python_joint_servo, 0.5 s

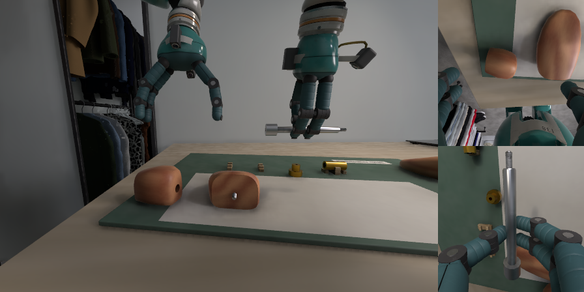R joints 119 71 -71 120 -90 89 82, 495 -152 121, 23 -1 -97, -97 10 -23, 5, tips 0 -11 145, 12 11 146, -12 10 147. L joints 138 50 -93 86 -54 94 -35, 483 71 152, -28 3 -96, -12 -99 0, 118, tips 0 68 145, 12 -67 147, -12 -67 147. Torso joints 346. Base. Head 0 10. Camera 183 0 144, 98 0 -18, 0 -100 0
right.servo_j([2.079, 1.236, -1.243, 2.087, -1.564, 1.554, 1.437])
right.gripper.move(0.005)
right.move_thumb(0.000, -0.011, 0.145)
right.move_index(0.012, 0.011, 0.146)
right.move_middle(-0.012, 0.010, 0.147)
left.servo_j([2.407, 0.876, -1.631, 1.499, -0.942, 1.640, -0.608])
left.gripper.move(0.118)
left.move_thumb(0.000, 0.068, 0.145)
left.move_index(0.012, -0.067, 0.147)
left.move_middle(-0.012, -0.067, 0.147)
torso.move(0.346)
base.move(0.000, 0.000, 0.000)
head.move(0.000, 0.176)

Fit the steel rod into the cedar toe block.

right.servo_j([2.046, 1.410, -1.208, 2.332, -1.615, 1.528, 1.515])
right.gripper.move(0.000)
right.move_thumb(0.000, 0.004, 0.138)
right.move_index(0.012, -0.001, 0.141)
right.move_middle(-0.012, -0.002, 0.141)
left.servo_j([2.366, 0.706, -1.620, 1.455, -0.965, 1.555, -0.509])
left.move_thumb(0.000, 0.068, 0.146)
head.move(-0.001, 0.177)
